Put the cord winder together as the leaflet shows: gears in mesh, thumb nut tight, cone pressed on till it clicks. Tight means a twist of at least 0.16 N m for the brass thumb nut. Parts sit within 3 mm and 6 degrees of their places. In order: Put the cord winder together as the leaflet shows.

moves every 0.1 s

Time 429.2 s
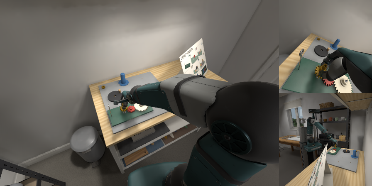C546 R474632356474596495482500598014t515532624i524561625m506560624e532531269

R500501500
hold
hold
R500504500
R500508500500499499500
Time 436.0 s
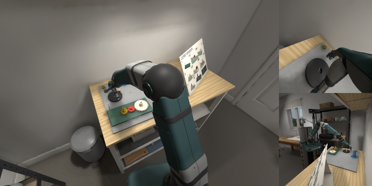C546 R454644392500600500449500586096t515482619i521610621m504612621e510546304

R500514500t500501500i500502499m500501500
R500508500t500503501i501500500m499500500
R500505500t500498500i500502500m500501500
R500503500t500503501i500497501m500498500
Rt500508502i500494502m500497501
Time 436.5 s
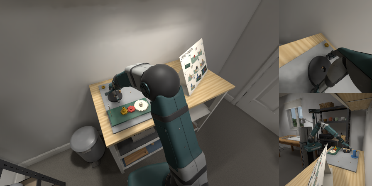C546 R454648392500600500449500586096t515485621i521610622m504611622e509547306

Rt500498500i500501500m500500501
R500500500
hold
hold
R500501500
R500502500t500504502i500493503m500495502
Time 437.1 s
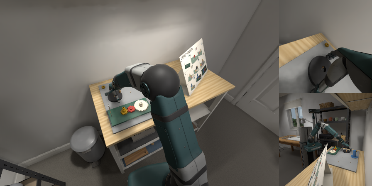C546 R453649392500600500449500586096t515483621i521611622m504611623e509547306

Rt500506502
Rt500506503m500495502
Rt500505502i500501500m500496501
Rt500502501m500496501
Rm500499500
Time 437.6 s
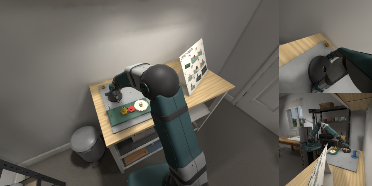C546 R453649392500600500449500586096t515489623i521607624m504605625e509548306

Rt500512502i500495501m500497500
Rt500519503i499490503m500495501
Rt501523503i499488503m500492501
R500499501
R500497500i500488503m501491501
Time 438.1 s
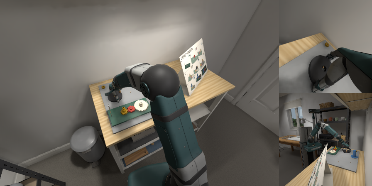C546 R453649392500600500449500586096t515493624i521606624m504605625e509548306

R502489499
R505478497
R516469492500502500500
R528464486500504500500
R539469480500505500500
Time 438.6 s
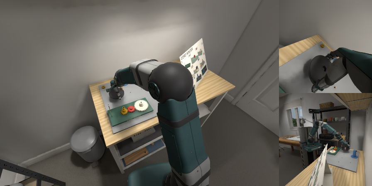C546 R458639389500600500450500587096t515493624i522606624m504605625e515541298

R545478477500505500500
R548486476499506499500
R550491475499507499500
R551494475499508500500
R549496476499508500500
